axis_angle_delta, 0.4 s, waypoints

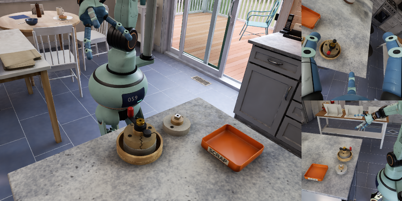R 335 -278 385, 84 -9 -54, -10 -100 2, 142, tips 0 -82 147, 71 41 147, -71 41 147. Base. Camera 970 -616 617, -65 55 -53, 62 78 5

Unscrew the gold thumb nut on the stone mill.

position: -0.2 0.1 0.1; rotation: -0.59 -0.73 -0.33 0.2
base: 3.0 -1.6 -1.9
